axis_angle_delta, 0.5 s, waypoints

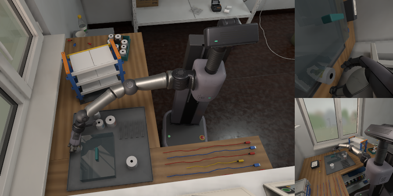R 403 -745 90, 3 -51 -86, 100 5 0, 52, tips 13 7 105, 20 72 106, 5 72 105, -8 34 55. Base. Camera 793 -308 1207, -54 -3 -84, -5 100 0

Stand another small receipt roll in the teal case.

position: -0.1 0.0 -3.1; rotation: 0.42 0.73 -0.54 0.1; gripper: 5.2; thumb: 0.0 0.0 0.0; index: 0.0 0.0 0.0; middle: 0.0 0.0 0.0; ring: 0.0 0.0 0.0
base: 0.0 0.0 0.0
